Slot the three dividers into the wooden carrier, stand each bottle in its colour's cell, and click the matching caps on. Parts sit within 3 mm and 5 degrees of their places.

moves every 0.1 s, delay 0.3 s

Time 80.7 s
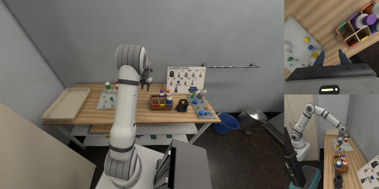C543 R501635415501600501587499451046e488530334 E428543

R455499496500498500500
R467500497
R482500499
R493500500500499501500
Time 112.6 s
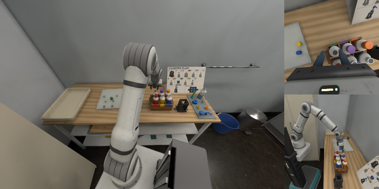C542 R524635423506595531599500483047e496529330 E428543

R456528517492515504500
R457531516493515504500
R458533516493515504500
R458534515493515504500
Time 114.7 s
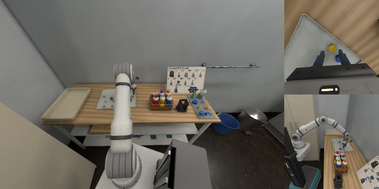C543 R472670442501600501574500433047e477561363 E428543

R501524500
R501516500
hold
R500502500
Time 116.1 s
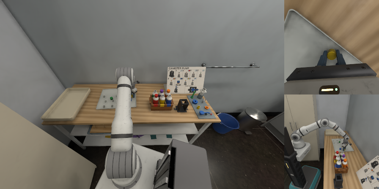C543 R473682442501600500574500433029e477568367 E428543

R507479496
R517467492
R528459487
R535457483
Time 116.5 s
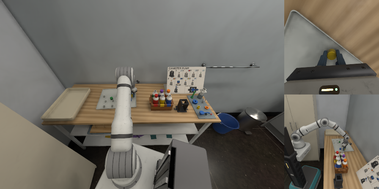C543 R473678441501600500574499433029e478565365 E428543

R538459481
R539460481
R540462481
R542464480
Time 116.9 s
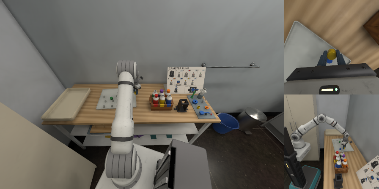C543 R486661435501600500574500433029e484552357 E428543

R543466479
R545468479
R546472478
R548476477
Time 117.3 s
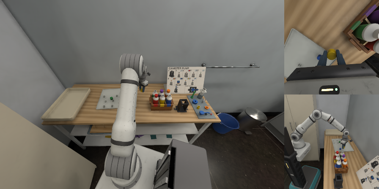C543 R504646428501600500574500433029e492542347 E428543

R549480477
R551483476
R551488476
R551491476
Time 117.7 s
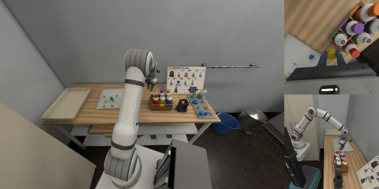C543 R523636419501600500574500433029e500535338 E428543

R543495480
R532498485
R518499492
R507500497
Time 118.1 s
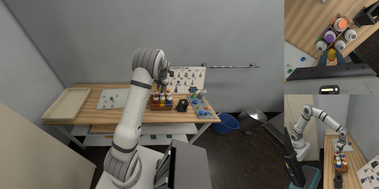C543 R543632409501600500574500433029e508533333 E428543

R501500499
hold
hold
hold
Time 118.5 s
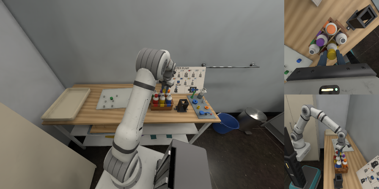C543 R548632407501600500574499433029e510534332 E428543

R498506498
R497513495
R496518494
R496518495
R497516497
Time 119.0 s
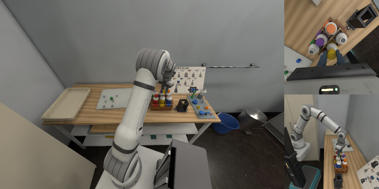C543 R548634406501600500574499433029e510534332 E428543

R499514499
R500514500
R500515500
R500514500
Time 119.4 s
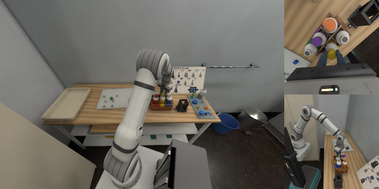C543 R547641405501600500574499433029e510535333 E428543

R500516500500500501500
R500517500
R500515499
R500510499
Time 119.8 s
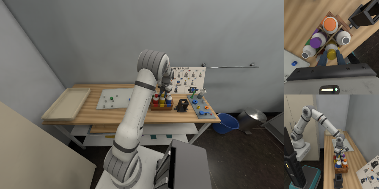C542 R547644406501600501574500433029e511536335 E428543

R500505499
R500504499
hold
hold
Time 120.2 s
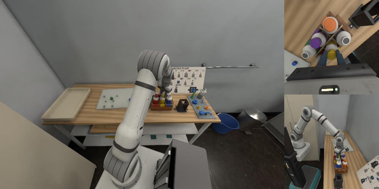C542 R547644405500600500574500433029e511536334 E428543

hold
hold
R500500500500500500500
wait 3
R500501500500500500518
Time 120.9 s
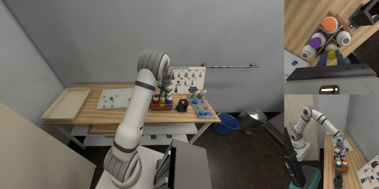C543 R547644405500600500574500433029e511535334 E428543

R500502500
R500503500
hold
hold
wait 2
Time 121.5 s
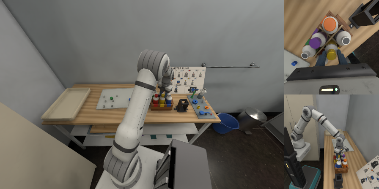C543 R547644405500600500574500433045e511536334 E428543

hold
R500496500
R500488500
R497480500
R492475502
R481477505
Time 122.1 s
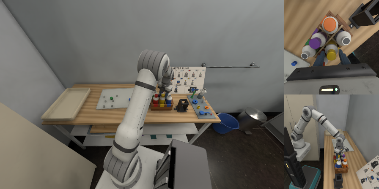C543 R547643405500600500574500433047e511535333 E428543

R465486510
R451495514
R444500517499499500500
R443504518
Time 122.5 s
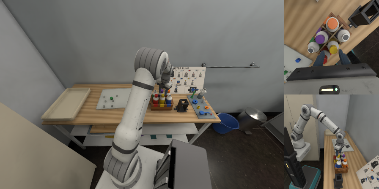C543 R542634406500600500574500433047e506532331 E428543

R444511517
R446519515
R449528514
R452533514501499500500
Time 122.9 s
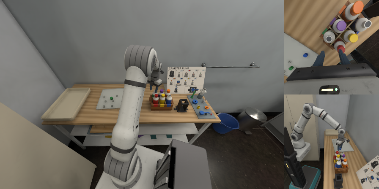C543 R519635413501600500575499434047e496532334 E428543

R454535514
R454535514
R454536514500499501500
R454535514
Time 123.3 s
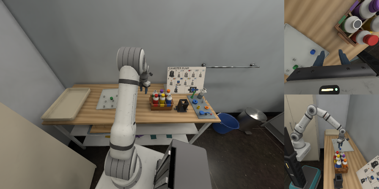C543 R498646418501600500575499434047e488537342 E428543

R454534513
R459530512
R469523509
R481514506
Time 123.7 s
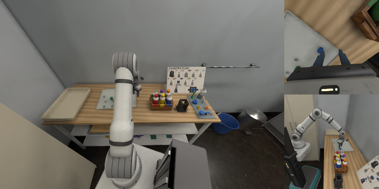C543 R479661424501600500576500435047e479545351 E428543

R492506502
hold
hold
hold
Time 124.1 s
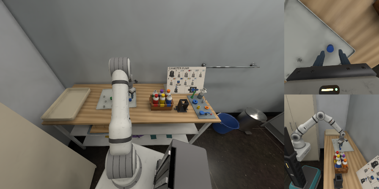C543 R468670427500600500576500435047e475551356 E428543

hold
R500506500
R500514500
R499524501
